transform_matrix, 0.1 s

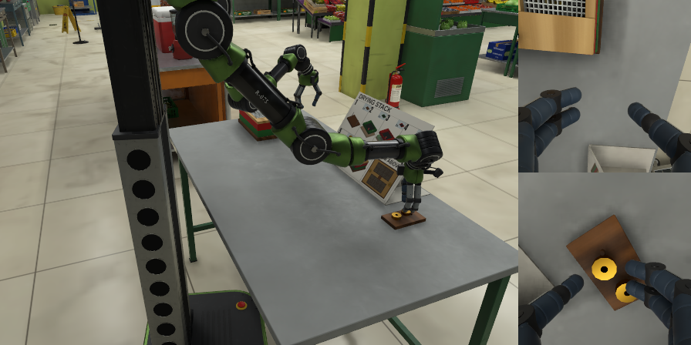R 680 -102 56, 0 0 -100, -18 -98 0, 42, tips 0 -30 146, 12 29 147, -12 29 147. L 503 596 164, -1 -1 -100, 97 25 -1, 47, tips 0 33 145, 12 -31 146, -12 -32 147. Base. Camera 110 -1150 746, 9 88 -46, 99 -10 -1
right matrix: 0.984 -0.177 0.000 0.680 -0.177 -0.984 0.000 -0.102 0.000 0.000 -1.000 0.056; gripper: 0.042; thumb: 0.000 -0.030 0.146; index: 0.012 0.029 0.147; middle: -0.012 0.029 0.147
left matrix: -0.254 0.967 -0.007 0.503 0.967 0.253 -0.009 0.596 -0.007 -0.009 -1.000 0.164; gripper: 0.047; thumb: 0.000 0.033 0.145; index: 0.012 -0.031 0.146; middle: -0.012 -0.032 0.147
base: 0.000 0.000 0.000

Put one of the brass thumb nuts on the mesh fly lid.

right matrix: 0.984 -0.178 -0.001 0.680 -0.178 -0.984 0.001 -0.102 -0.001 0.000 -1.000 0.031; index: 0.012 0.029 0.146
left matrix: -0.253 0.967 -0.008 0.504 0.967 0.253 -0.009 0.596 -0.007 -0.010 -1.000 0.164; index: 0.012 -0.032 0.146
